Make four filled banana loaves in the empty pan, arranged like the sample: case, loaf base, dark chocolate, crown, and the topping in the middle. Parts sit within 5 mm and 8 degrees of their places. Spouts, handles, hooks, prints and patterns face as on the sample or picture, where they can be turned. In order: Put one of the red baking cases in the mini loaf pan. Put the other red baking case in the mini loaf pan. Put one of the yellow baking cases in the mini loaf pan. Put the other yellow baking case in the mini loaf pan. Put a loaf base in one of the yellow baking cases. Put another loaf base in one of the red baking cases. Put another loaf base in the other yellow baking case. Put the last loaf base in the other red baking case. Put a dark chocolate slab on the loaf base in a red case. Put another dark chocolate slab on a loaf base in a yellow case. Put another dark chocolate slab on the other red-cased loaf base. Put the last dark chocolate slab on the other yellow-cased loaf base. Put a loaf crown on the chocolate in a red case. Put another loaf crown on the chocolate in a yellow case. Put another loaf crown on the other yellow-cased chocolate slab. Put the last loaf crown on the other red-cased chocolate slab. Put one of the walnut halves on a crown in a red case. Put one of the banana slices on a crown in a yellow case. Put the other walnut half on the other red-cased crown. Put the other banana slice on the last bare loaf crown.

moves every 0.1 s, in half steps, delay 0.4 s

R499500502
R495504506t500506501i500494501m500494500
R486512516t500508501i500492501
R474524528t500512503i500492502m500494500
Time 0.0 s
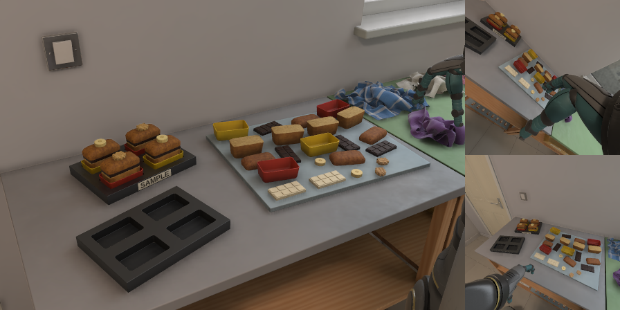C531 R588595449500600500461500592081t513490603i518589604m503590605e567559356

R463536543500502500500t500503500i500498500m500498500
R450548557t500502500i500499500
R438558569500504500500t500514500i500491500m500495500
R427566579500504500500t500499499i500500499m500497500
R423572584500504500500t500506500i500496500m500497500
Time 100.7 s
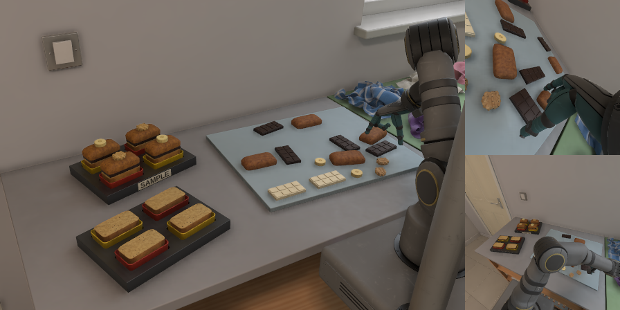C531 R602663549500600500423500563060t513490603i513589604m505536566e591575477

R500506500t500507500i500488500
R500506500t500505500i500494500
R499506502i500494500
R499508502t500506500
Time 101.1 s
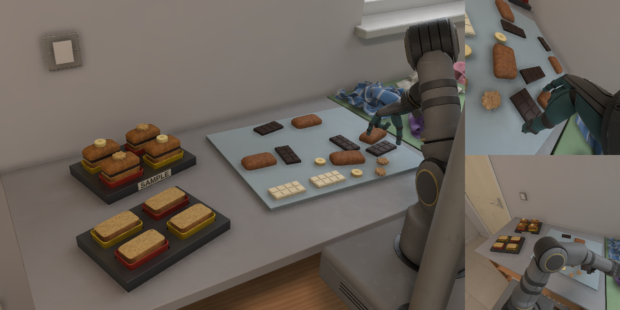C531 R602663549500600500423500563043t513503604i513580605m505537562e591576477

R499508502t500509500i500493500m500500498
R500508500t500501500i500498500m501500500
R500506500t500498500i499500500m500500501
R500506500m500500501
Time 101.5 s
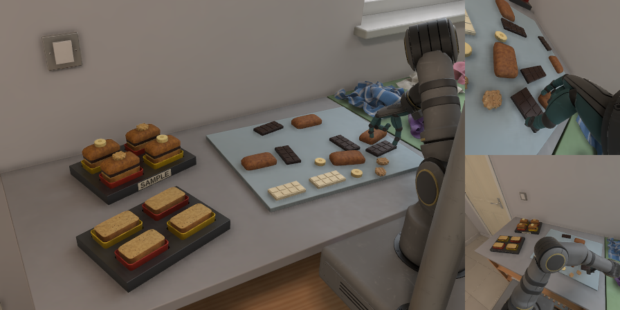C531 R602664549500600500423500564034t513508604i513572605m505536562e591576478

R500508500
R500516500i500501500
R500524500
R500528500
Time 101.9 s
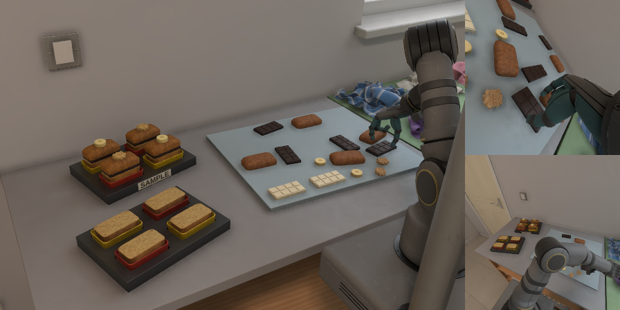C531 R602666549500600500423500563031t513509604i513570605m505536562e591577478

R500524500
R500516500
hold
hold
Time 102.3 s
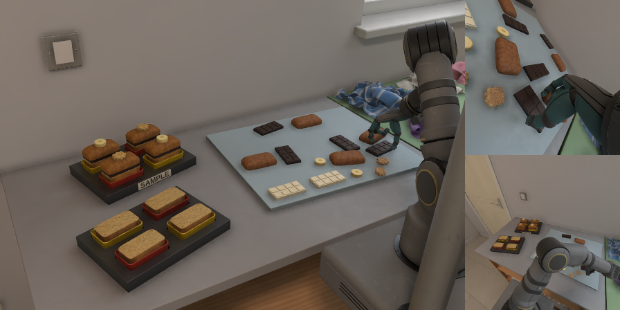C531 R602669549500600500423500563033t513508604i513571605m505536562e591578480

hold
R499500502t500505500i500495500
R496500503
Rt500505500
Rt500504500i500495500
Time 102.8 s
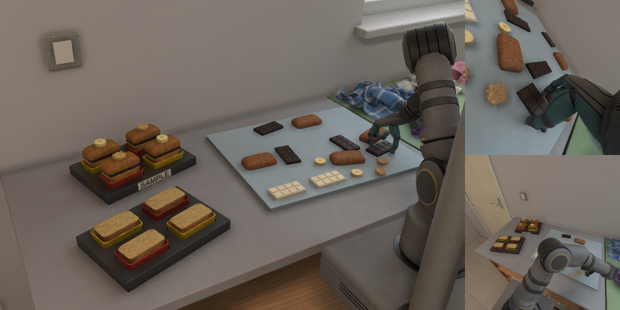C531 R602671549500600500423500564033t513508604i513571605m505536562e591578480

R499500502t500504500i500495500
Rt500499500i500499500
Rt500504500i501496500m500500499
Rt500505499i501495499m500500497
R500500500t500507499
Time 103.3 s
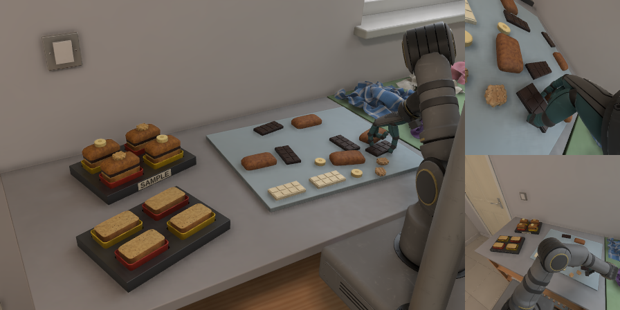C531 R601671549500600500423500563027t513512605i512567605m505536562e591579480

Ri500494499m500500497
R500490500m500500497
R500476500
R498452499m500500498
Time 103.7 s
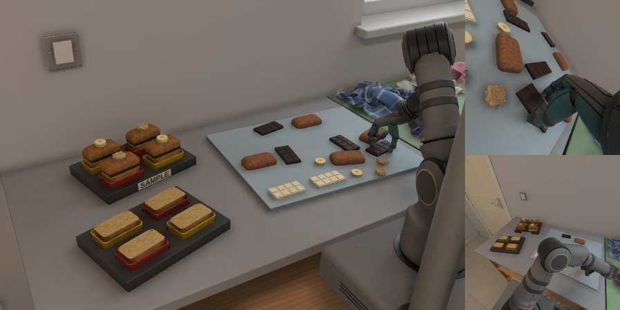C531 R601671549500600500423500563025t513513604i513565605m505537561e591579480

R495428497500498500500
R478410490500494500500
R452402475500490500500
R421412461500488500500
